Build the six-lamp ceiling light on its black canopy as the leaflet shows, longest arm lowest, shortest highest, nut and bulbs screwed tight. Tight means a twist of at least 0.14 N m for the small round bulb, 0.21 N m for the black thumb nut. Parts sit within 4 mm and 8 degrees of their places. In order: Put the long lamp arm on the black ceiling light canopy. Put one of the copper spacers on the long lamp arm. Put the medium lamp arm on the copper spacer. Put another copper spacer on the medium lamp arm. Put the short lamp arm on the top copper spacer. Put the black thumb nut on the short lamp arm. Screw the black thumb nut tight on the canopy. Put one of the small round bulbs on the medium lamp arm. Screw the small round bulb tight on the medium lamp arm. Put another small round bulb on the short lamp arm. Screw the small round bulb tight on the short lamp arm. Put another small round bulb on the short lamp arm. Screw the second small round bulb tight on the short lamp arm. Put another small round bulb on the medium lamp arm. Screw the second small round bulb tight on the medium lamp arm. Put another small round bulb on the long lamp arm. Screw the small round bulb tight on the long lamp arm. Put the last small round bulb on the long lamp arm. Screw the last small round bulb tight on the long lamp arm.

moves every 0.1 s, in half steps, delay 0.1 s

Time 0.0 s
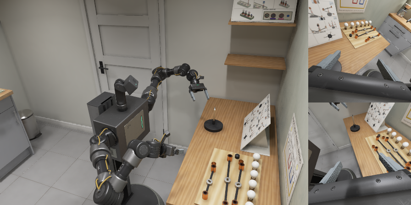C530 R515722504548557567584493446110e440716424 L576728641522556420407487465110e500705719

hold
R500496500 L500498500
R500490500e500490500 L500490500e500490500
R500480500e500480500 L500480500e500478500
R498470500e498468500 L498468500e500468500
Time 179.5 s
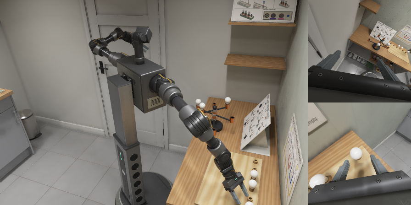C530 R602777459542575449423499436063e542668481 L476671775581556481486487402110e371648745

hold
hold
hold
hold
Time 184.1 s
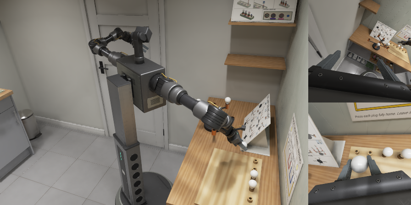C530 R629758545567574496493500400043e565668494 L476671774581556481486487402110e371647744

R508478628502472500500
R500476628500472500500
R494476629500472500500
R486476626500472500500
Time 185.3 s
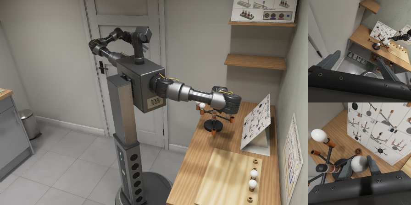C530 R622746620558575533550500413043e596675535 L476671775581556481486487402110e371648744

R509508504
R504502499
hold
hold
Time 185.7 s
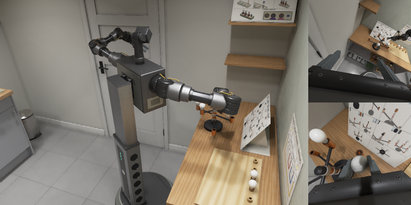C530 R624748621557575534551501414043e596677537 L476671774581556481486487402110e371648744

hold
hold
hold
hold
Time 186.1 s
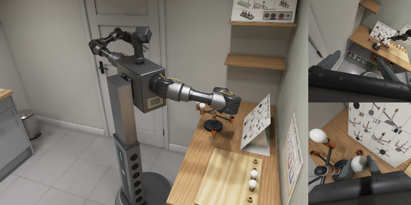C530 R624748621557575534551500414043e596677537 L476671775581556481486487402110e371648744

hold
R506500503
R513500508
R525500517502500498500
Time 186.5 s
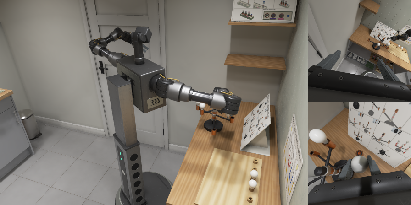C530 R625748622557575534551500414043e596677537 L476671774581556481486487402110e371648744

R537500521
R544502525
R544502527
R529506518
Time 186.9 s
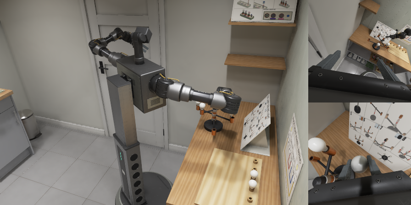C530 R633748626558574535551501414043e597678540 L476671774581556481486487402110e371648744

R513512508
hold
hold
hold
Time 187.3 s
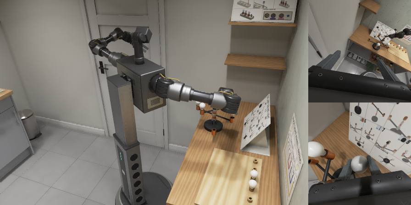C530 R635750628558574535551501414043e598679542 L476671774581556481486487402110e371648744

R500500500
hold
R500504500
R500510500
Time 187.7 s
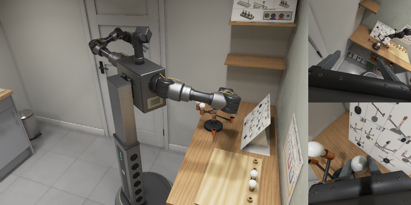C530 R635750628558574535551501414043e598679542 L476671774581556481486487402110e371648744

R500512500
R500512500
R500512500498500500500
R500512500
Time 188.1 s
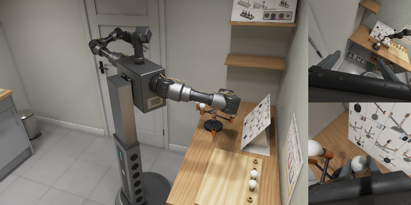C530 R635753628558574535551501414043e598680543 L476671774581556481486487402110e371648744

R500512500
R500512500
R502508498
R500500500
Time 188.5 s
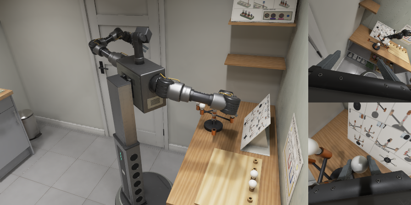C530 R636755628558574534550500414043e598682543 L476671774581556481486487402110e371648744

hold
hold
hold
hold
hold
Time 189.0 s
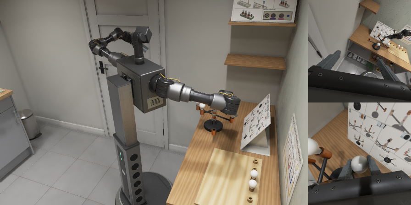C530 R636755628558574534551500414043e598682543 L476671774581556481486487402110e371648744

R500500500500500500520
hold
hold
hold
hold
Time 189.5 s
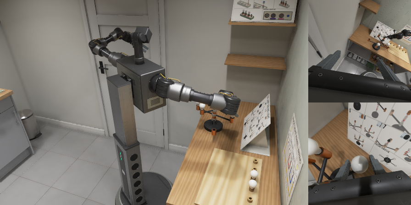C530 R636755628558574534551500414063e598682543 L476671774581556481486487402110e371648744

hold
R500500500498498500500
R500500500489490502500
R498500498479480504500
R496500497464462505500
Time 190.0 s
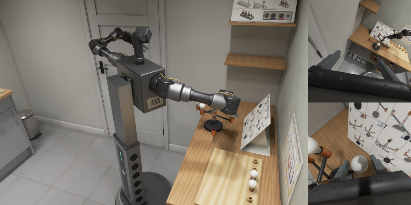C530 R635755628557575534553498415063e598681544 L476671774581556481486487402110e371648744

R494502497449444509500
R494502497442430514500
R494502497442420517500
R493500497447416523500
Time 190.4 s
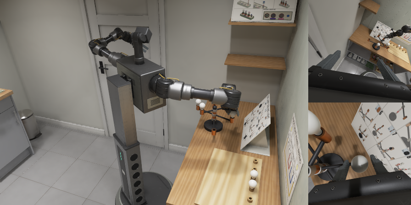C530 R635755628541588525581478445063e601674552 L476671774581556481486487402110e371648744

R493500495452414526500
R493500495460412529500
R493502495466410528500
R494502497476406520500e500472573
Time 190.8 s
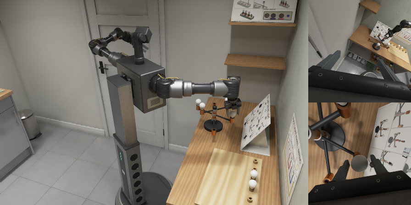C530 R633755627513599508598487512063e603667568 L476671774581556481486487402110e371648744

R498502500488406512500
R502500500495426505500
R500502498500452502475
R500502498500476500500
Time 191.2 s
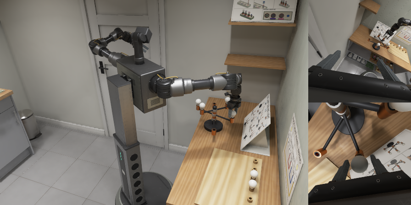C530 R633756627500600500573500569063e603662579 L476671775581556481486487402110e371648745

hold
hold
R500500502500500500500
hold
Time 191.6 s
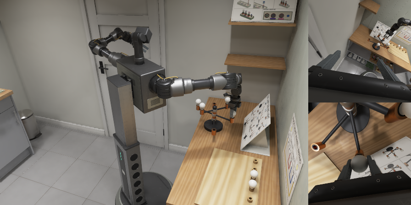C530 R633756626500600500565500576043e603662580 L476671774581556481486487402110e371648745

R500500500500500500494
hold
hold
R498500500500532500500
R498500500500566500500
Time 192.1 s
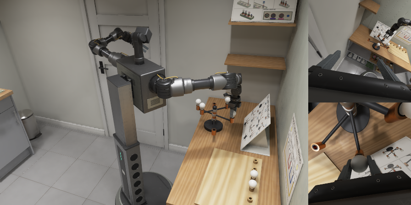C530 R633756626500600500566500575043e603662580 L476671774581556481486487402110e371648745

R498500500502592500500
R496500499502608500500e504506491
R496500499500616500500e499502496
R496500501500618500500e502500498
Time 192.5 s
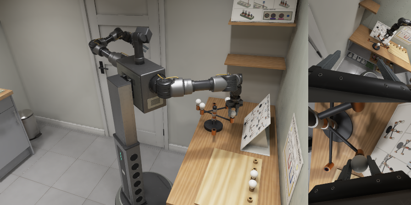C530 R633756626500600500599500515043e603664578 L476671774581556481486487402110e371648745

R494500501500620500500e500496498
R494502501500618500500
R493502503500618500500e500502500
R493500503500618500500e498500500
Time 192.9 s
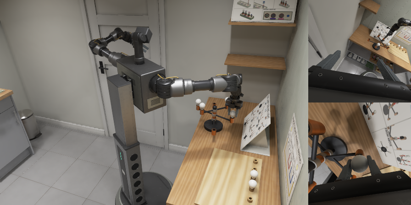C530 R632756626500600501575500433043e603665578 L476671774581556481486487402110e371648745

R493500503500618502500e500502502
R495502505500618502500e497502506
R495502505500618502500e497502506
R495500507500616500500e501498506
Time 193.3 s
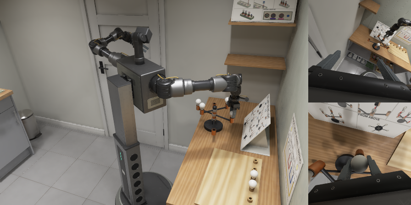C530 R632756626500600500497500400043e603665578 L476671774581556481486487402110e371648745

R497502507500618500500e499502506
R497502507500618500500e499502506
R499500508502618502500e501502504
R499502508502618502500e499498506
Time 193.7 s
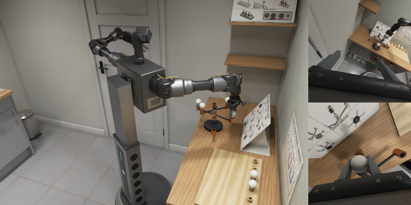C530 R632756627501600500422500437043e603665579 L476670774581556481486487402110e371648745

R499500506502618500500e502498502
R501502506500618500500 Le500500500
R501502506500618502500e499502504
R499500504500618502500e500496502 Le504508503
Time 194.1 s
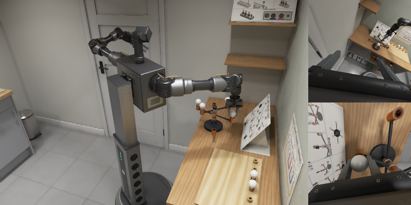C530 R633757627500600500402500520043e603665579 L476671774581556481486487402110e371647744

R499500504500618500500e500500502
R500502502502618500500e500498498
R498502500502618502500e502502498
R498500500502612502500 Le496494497
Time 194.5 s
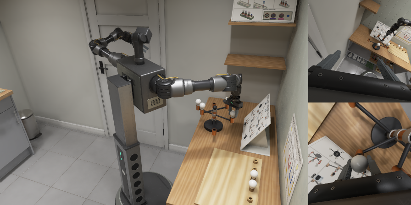C530 R633757627501600500451501587043e603665579 L476671774581556481486487402110e371649745

R498500500502586500500
R498500500502554500500
R498500502502524500500
R498500502502508500500
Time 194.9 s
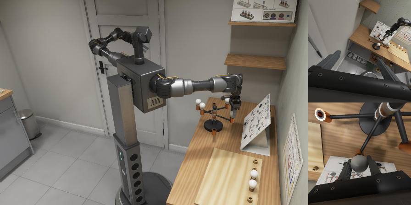C530 R633757627500600500504500600043e603666579 L476671774581556481486487402110e371648744

hold
hold
R498500502502500500511
hold
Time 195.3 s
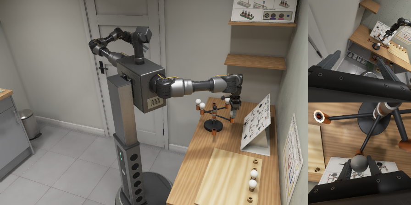C530 R633757627500600500505500600043e603666579 L476671774581556481486487402110e371648744

hold
R500500498
R500500498500482500500
R500500498500452500500
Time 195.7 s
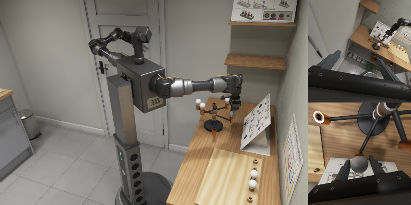C530 R633757627500600500504500600054e603667579 L476671774581556481486487402110e371648744

R498500500500420500500
R496500501500398500500
R498500500502384500500
R498498500502380500500e499474504
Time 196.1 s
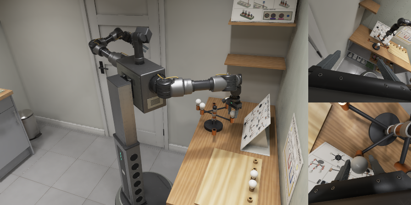C530 R632757627500600500446500584054e603665579 L476671774581556481486487402110e371648744

R498500498500380498500
R498498500500382498500
R498500500500380500500
R500498500500380500500
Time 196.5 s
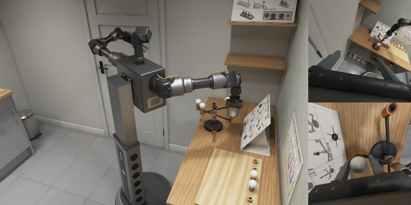C530 R632757627500600501401500511054e603660580 L476671774581556481486487402110e371648744

R500500500500382498500e500494500
R502500500500382498500
R500502498500382498500e500502498
R500500500500378498500e501504496
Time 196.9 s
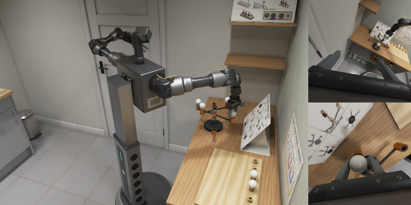C530 R632757627500600501427500431054e602657581 L476671774581556481486487402110e371648744

R500500498500380500500
R500498500500380500500e500498502
R500498500500380498500e501502496
R500502500500380498500e500508498
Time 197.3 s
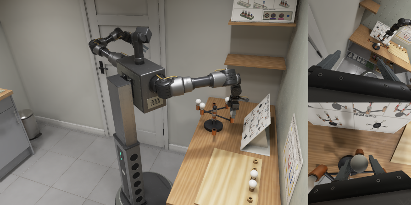C530 R632757627500600501507501400054e602657581 L476671774581556481486487402110e371648744

R500500500500380500500
R500500500500380500500e500496502
R500498500500400500500
R500500500500430500500e500502498
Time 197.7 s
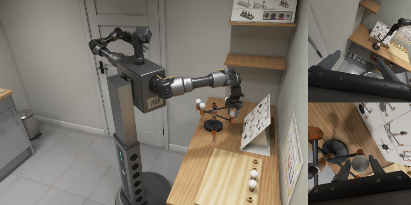C530 R632757627500600500580501441054e602657581 L476671774581556481486487402110e371648744

R500500500502462500481
R500500498502484500500
hold
R498500502500500500500
